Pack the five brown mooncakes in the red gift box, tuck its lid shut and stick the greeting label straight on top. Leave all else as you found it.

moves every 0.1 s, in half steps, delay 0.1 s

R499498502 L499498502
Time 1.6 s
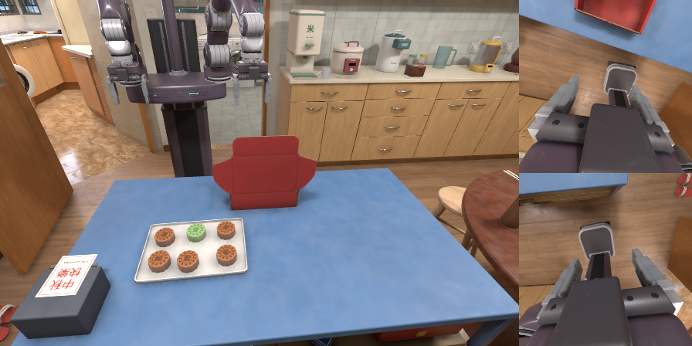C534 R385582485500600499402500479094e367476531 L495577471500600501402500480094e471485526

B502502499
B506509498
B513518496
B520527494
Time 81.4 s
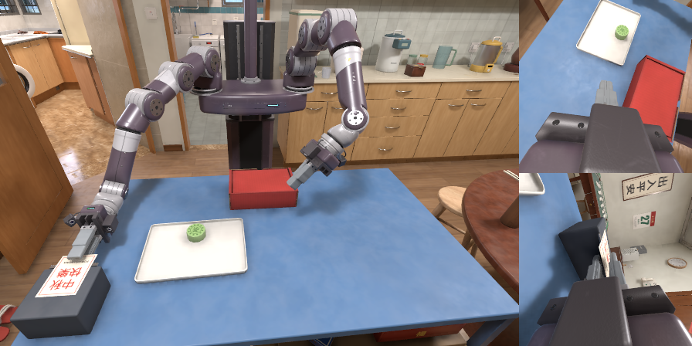C534 R399623342508508401501400492011e415569443 L522608391433571476467500594000e554517453

R500496503499500502497
hold
R500496503500500500497
R503496502
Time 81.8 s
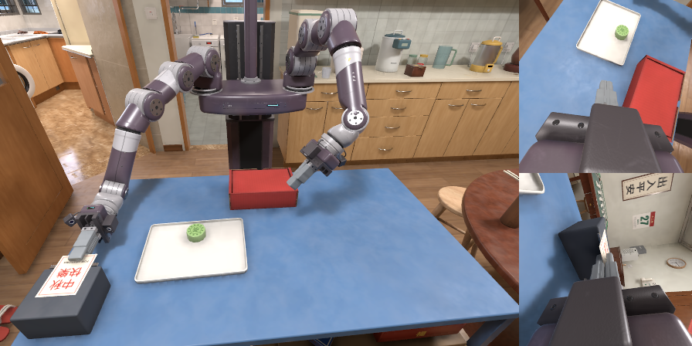C534 R399623342508507401501400493000e415569443 L522608391433571476467500594000e554517453

hold
hold
R501474511
R504450524
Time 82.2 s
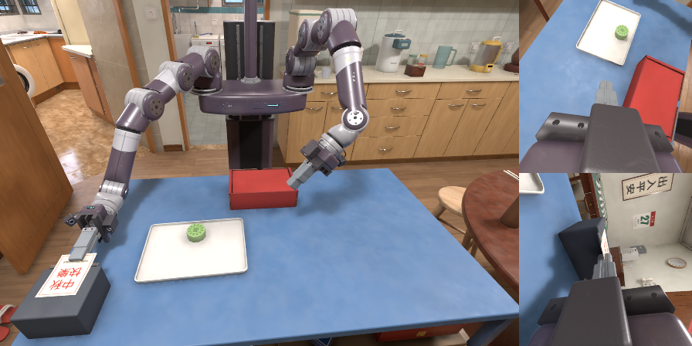C534 R399622343508508401501400493000e414566443 L522608391433571476467500594000e554517453

R519434543503500500500
R542434556507498501500
R571454558
R593478553503498500500
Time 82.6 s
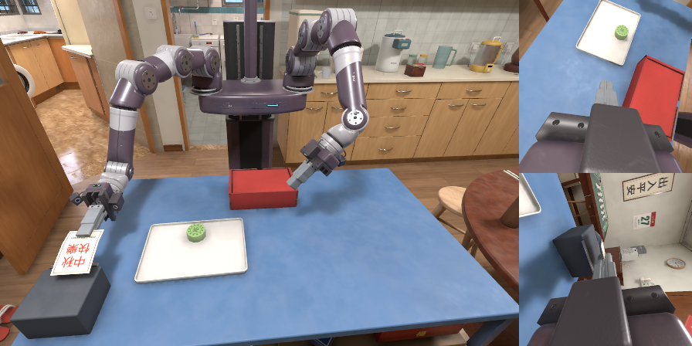C534 R408610353508511401501401489000e416544441 L522608392433571476467500594000e554517453

R603494547503500500500
R605496547
R604498549502500501500
R604498549
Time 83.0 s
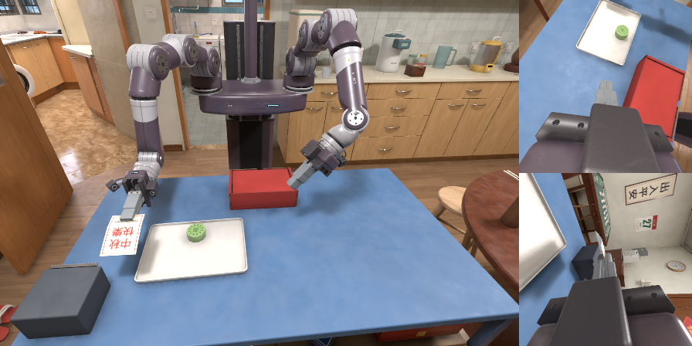C534 R429610363508513401501401487000e429537439 L522608391433571477467500594000e554517453

R604498549
R606498550500498500500
R604500549502498501500
R604498549502500501500
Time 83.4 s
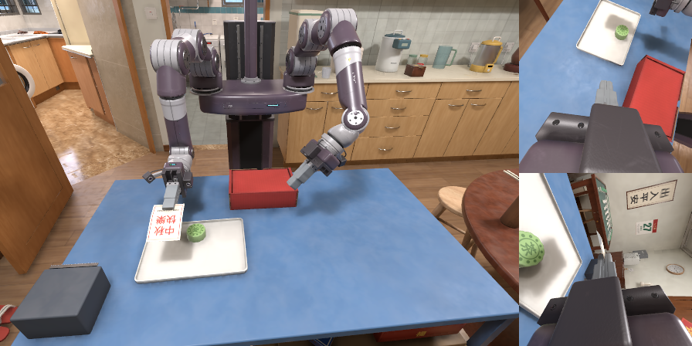C534 R451610373508514401501401486000e446534438 L522608391433571476467500594000e554517453

R603498547
R604498549500500500500e605498509 Le501504498
R603500547
R603500547502500501500
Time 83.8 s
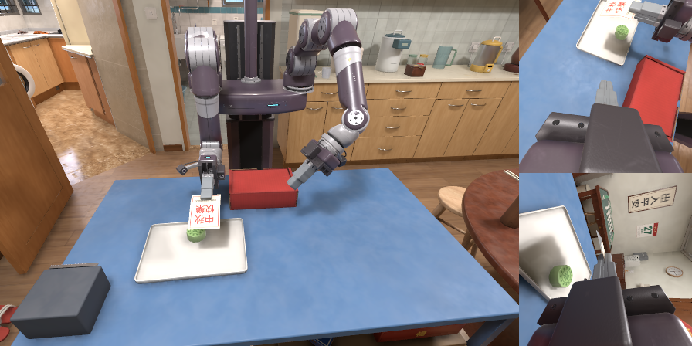C534 R472610383508515401501401485000e468534441 L522608391433571477467500594000e554517453

R603500547503500500500
R603498547
R601498549
R597498545502500501500
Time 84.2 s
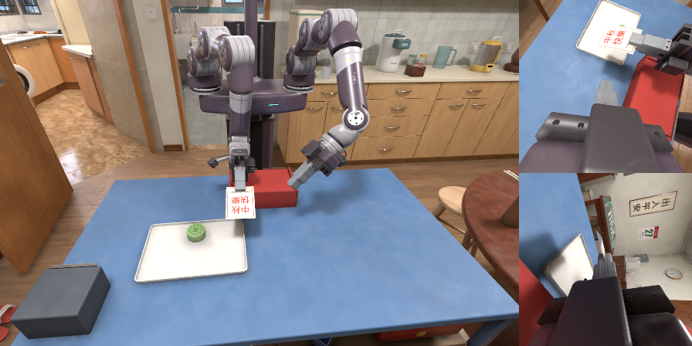C534 R494611393507516402501401484000e490533451 L522608391433571476467500594000e554517453

R584498538
R565498531
R535500517
R511498509
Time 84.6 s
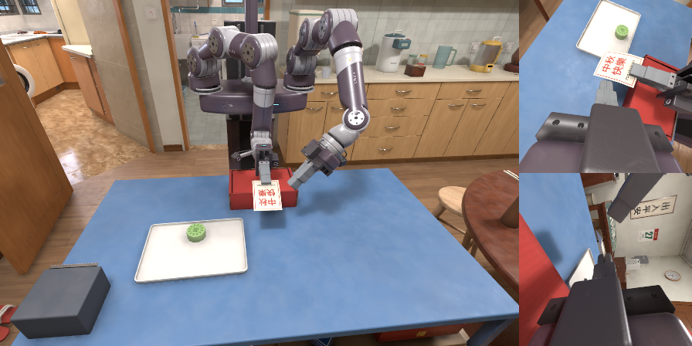C534 R508611399507517402502401483000e501533460 L522608391433571476467500594000e554517453

hold
R497498500
B499500500
B491500500
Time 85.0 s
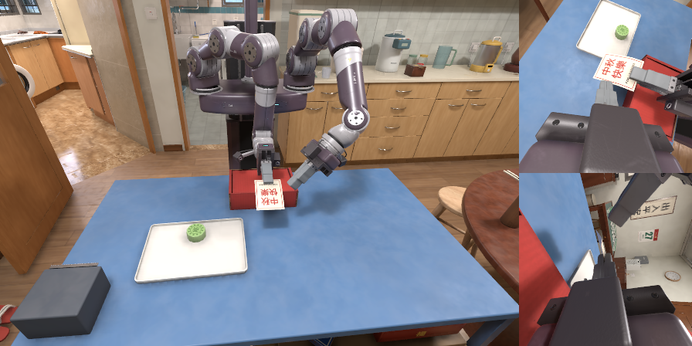C534 R509611399507517402502401483000e501533460 L522608391433571476467500594000e554517454

R498498503 B477500501
B461500501
B450499501
B444499502
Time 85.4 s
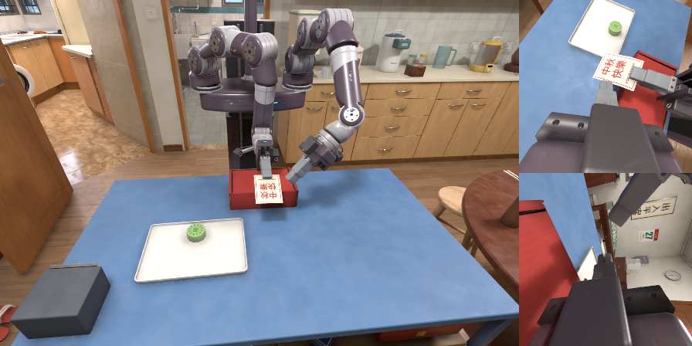C534 R507611413508517402502402483000e500532475 L521608405433571476467500594000e552516468

B447499502
B454500502
B468500501
B484500500
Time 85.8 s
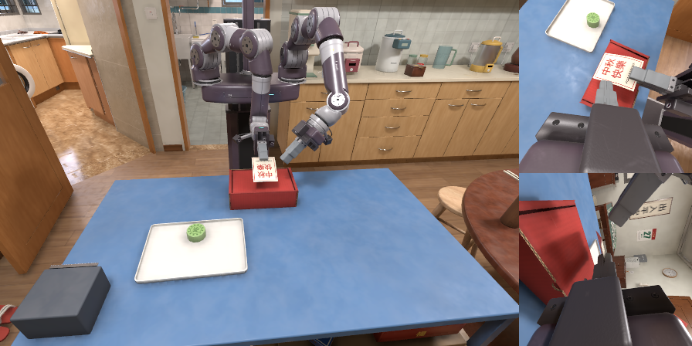C534 R506610434508517402502401483000e498533493 L520607426433570476466501594000e551517487

hold
hold
hold
hold
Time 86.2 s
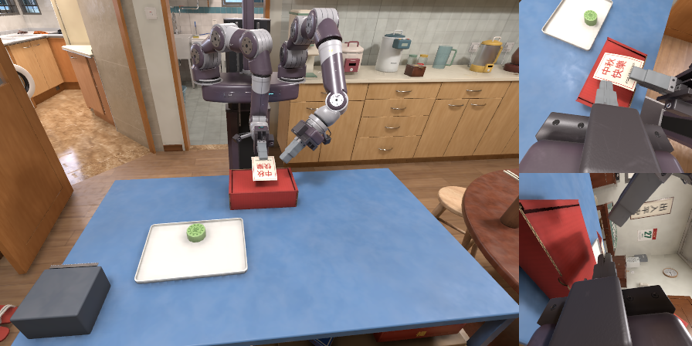C534 R506611433508518402502402483000e498533494 L520609425433571476466500594000e551517488

hold
hold
hold
hold
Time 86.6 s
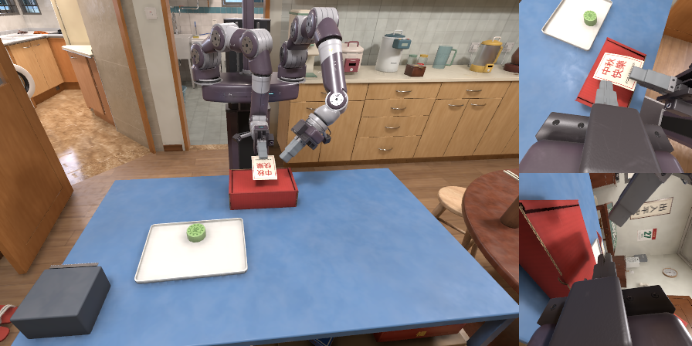C534 R506611434508517402502401483000e498533494 L520608426433571476466500594000e551517488

R494520501501500498500 L479512494
R492538504503500500500 L460526489
R491546505503500500500 L441542482500498500500
R492542504 L430548476
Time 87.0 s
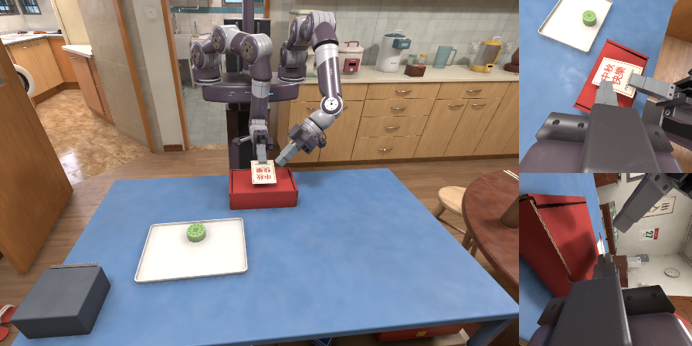C534 R505617434508519402502402481000e498538493 L513613424433571476466500594000e547522486

R495536506 L435544479500498500500
R497528508 L451536485
L472530493
R499504504 L490528500
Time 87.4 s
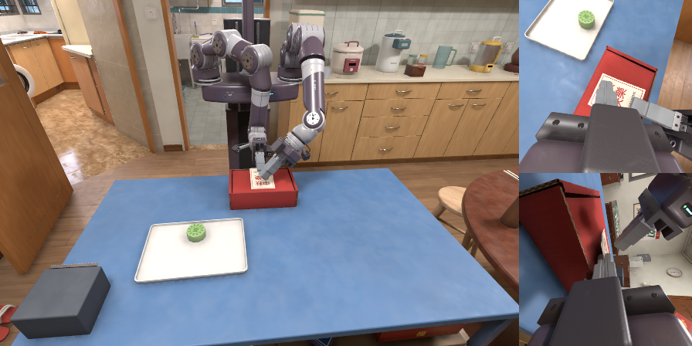C534 R504624435508519402502402481000e499545493 L502622420434571476465500594000e540530482

L499524502
L500522503
L499512502
hold
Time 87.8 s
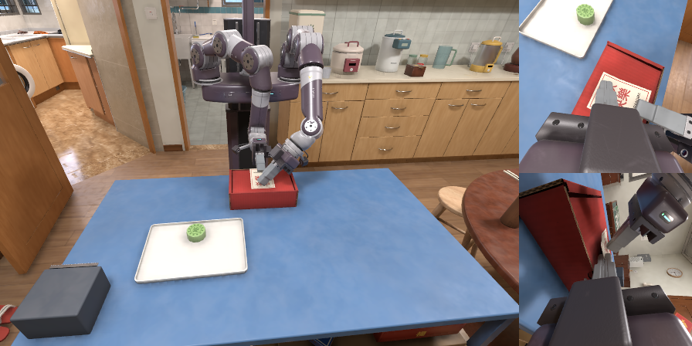C534 R504624435508519402501402481000e499545493 L502626420433570475465500594000e540533481

R499498502
hold
hold
hold
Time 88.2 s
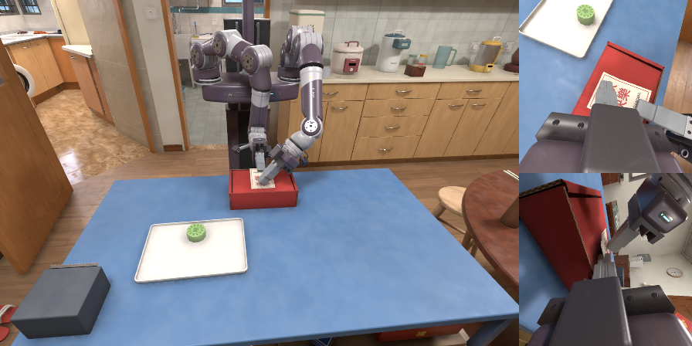C534 R504624435508519402501402481000e499545493 L502626420433570475465500594000e540534481

R496498502
hold
hold
R496494502500500500513 L499508502
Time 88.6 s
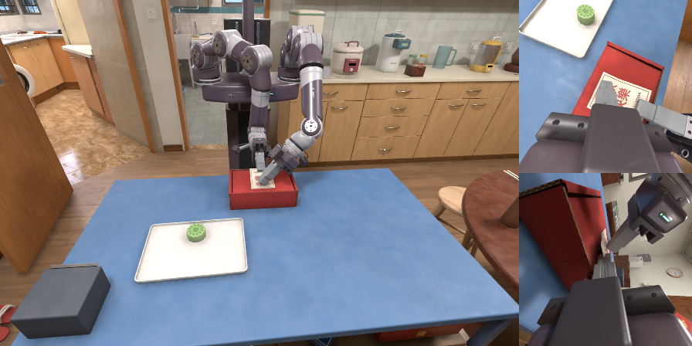C534 R504624435508519402501402481000e499545493 L502626420433570475465500594000e540534481

R496490502 L499510502
R495492503
R496496505 L499508502
R496494522 L499496502
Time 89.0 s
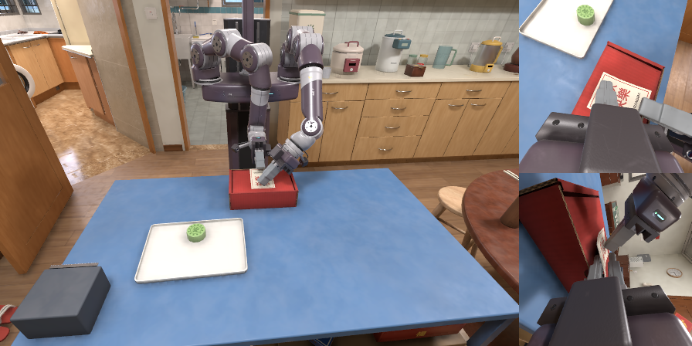C534 R504622435508519402501402481014e499543493 L502626420433570475465500594000e540534481

R491488544 L498486509
R472476555503500500500 L495486532
R448464556504500501512 L494494553
R425458543507500501500 L492508542
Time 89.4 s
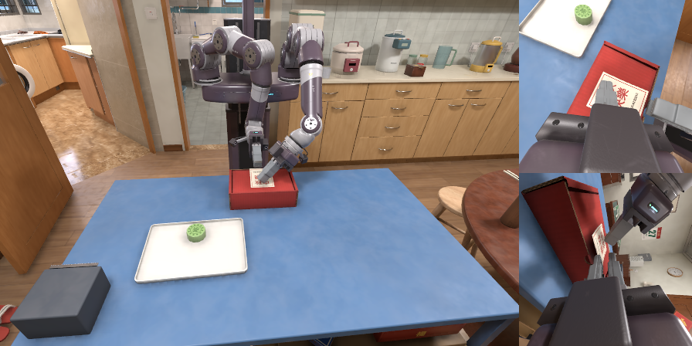C534 R498618445509521403502402479015e500539496 L502625425434570475465500594000e540529483

R413458526510500500520 L496520518
R408458514510502500500 L499518502
R410460514509502502505 L499508502
R425466512507500501500 L499498502
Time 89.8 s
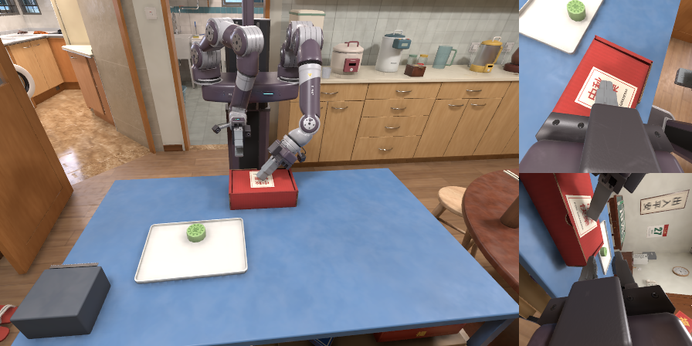C534 R480610450508528404502404472040e487528490 L501626427433570475465500594000e540530483

R443472508506500499500 L498486509
R468482505 L495486532
L495494552
L497510543
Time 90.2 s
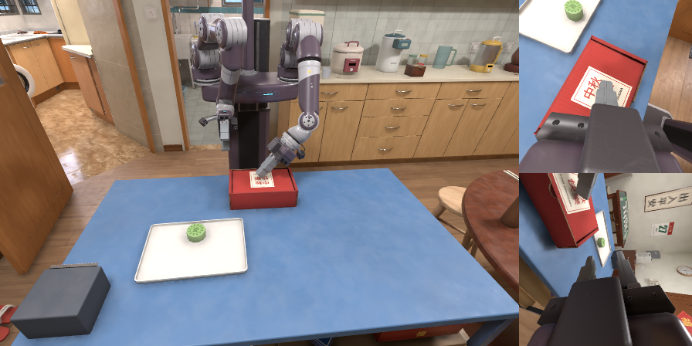C534 R472606451508531405502405469040e479524486 L501625433434571475465500594000e540525486

L500520520
L500516503
L500506500
R498500499502500501500 L502486501501498498500
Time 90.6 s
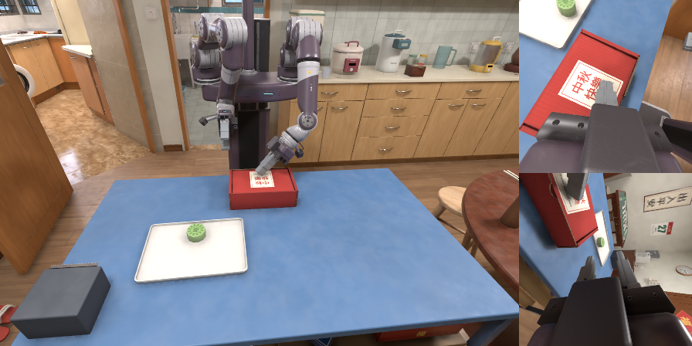C534 R472606451508530405502405470040e479524486 L501626435433570475465500594000e540526486

L507460501501498498508
L533436503500494500500
L561428510500488500514
R501498506 L581430510500484500500
